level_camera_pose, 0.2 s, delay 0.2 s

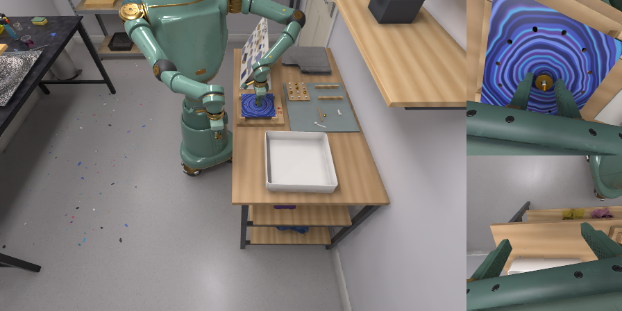R -77 784 660, 0 100 0, -17 0 99, 110. L 121 925 1014, 0 100 1, -13 -1 99, 35. Base. Camera 1797, -1 82 58, 100 2 0
R481696415500600500483500599110 L530731503500600501487499599035 B500500500

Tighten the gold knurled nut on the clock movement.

L530731503500600501518499598022
